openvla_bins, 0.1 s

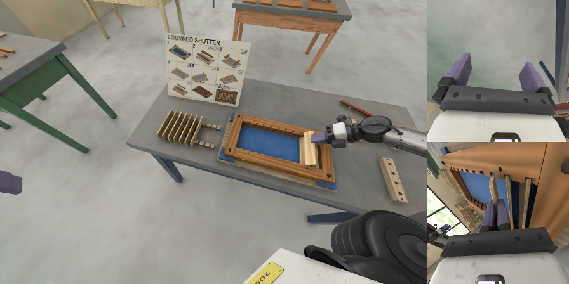R 432 -11 606, -68 18 71, 68 53 51, 5. L -457 113 279, 0 50 86, 84 -47 27, 94. Base. Head -33 60. Camera 588, 0 -50 -87

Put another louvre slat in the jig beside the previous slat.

125 129 131 128 128 128 0 128 128 128 128 128 128 255 128 128 128 128 128
